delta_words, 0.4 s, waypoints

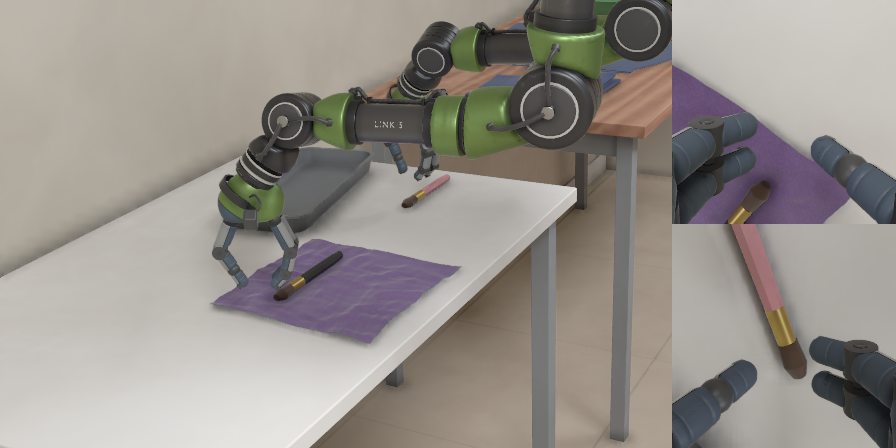R 93 651 1909, 0 100 0, 69 0 -73, 31, tips 0 -25 145, 12 23 146, -12 24 146. L -151 634 1433, 0 100 0, -100 0 3, 32, tips 0 25 146, 12 -24 146, -12 -24 146. Base. Camera 718, -3 37 93, 100 7 0

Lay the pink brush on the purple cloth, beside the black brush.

R right 23 away 38 cw 2 open 1t500501500i500500500m500499500 L right 0 tipaway 0 open 1t500500500i500500500m500500500 B500500500
